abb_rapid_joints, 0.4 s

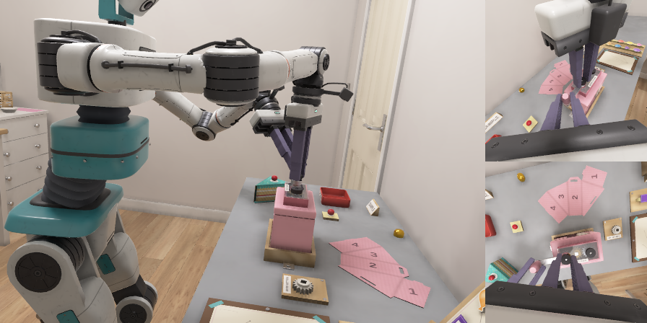R joints 91 24 -82 81 -90 98 87, 520 -112 174, 0 0 -100, -51 -86 0, 23. L joints 50 21 -45 106 -126 74 1, 534 -39 178, 40 -63 -67, -85 -53 0, 20. Torso joints 357. Base. Camera 326 -923 396, 7 97 -24, 100 -5 8
T_ROB_R: MoveAbsJ [91.2,24.2,-82.4,80.8,-90.0,98.0,87.1], vmax, fine, tool0;
T_ROB_R: g_MoveTo 22.9;
T_ROB_L: MoveAbsJ [49.7,20.9,-44.7,105.9,-125.7,74.0,1.4], vmax, fine, tool0;
T_ROB_L: g_MoveTo 20.2;
Set_torso [356.9];
Set_base [0.0,0.0,0.0];

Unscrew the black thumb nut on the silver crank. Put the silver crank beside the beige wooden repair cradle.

T_ROB_R: MoveAbsJ [91.1,24.3,-82.3,81.3,-90.4,98.0,36.3], vmax, fine, tool0;
T_ROB_R: g_MoveTo 0.3;
T_ROB_L: g_MoveTo 0.0;
Set_base [0.0,-0.1,0.0];
